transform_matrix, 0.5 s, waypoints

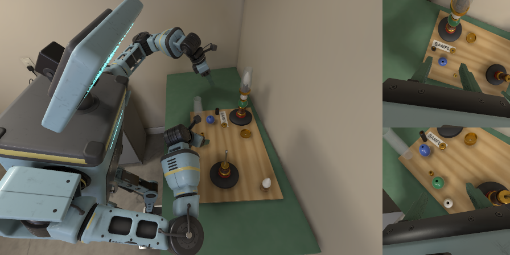R 420 117 943, 38 53 -76, 81 -58 0, 82. L 504 383 1073, 41 4 -91, 11 -99 1, 58. Base. Camera 419 -413 1598, -3 68 -74, 100 -4 -8
right matrix: 0.438 0.815 0.380 0.420 0.621 -0.579 0.528 0.117 0.650 0.005 -0.760 0.943; gripper: 0.082
left matrix: 0.905 0.113 0.411 0.504 0.106 -0.994 0.040 0.383 0.413 0.007 -0.911 1.073; gripper: 0.058
base: 0.000 0.000 0.000

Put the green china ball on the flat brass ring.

right matrix: 0.410 0.868 0.279 0.421 0.700 -0.496 0.514 0.193 0.585 -0.015 -0.811 0.853; gripper: 0.077
left matrix: 0.906 0.120 0.406 0.505 0.112 -0.993 0.044 0.386 0.408 0.006 -0.913 1.075
